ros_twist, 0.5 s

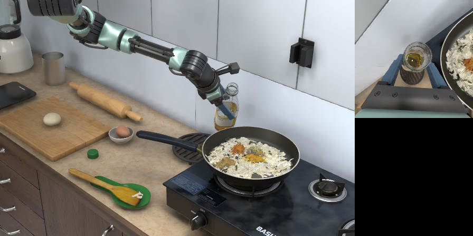R 475 285 225, 44 47 -76, 14 -88 -46, 59. Camera 316 -1147 994, 1 87 -49, 100 -1 0

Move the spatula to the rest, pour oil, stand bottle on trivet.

twist: {linear: {x: -0.110, y: 0.145, z: -0.107}, angular: {x: -0.67, y: -0.22, z: 0.55}}
gripper: {position: 0.049}
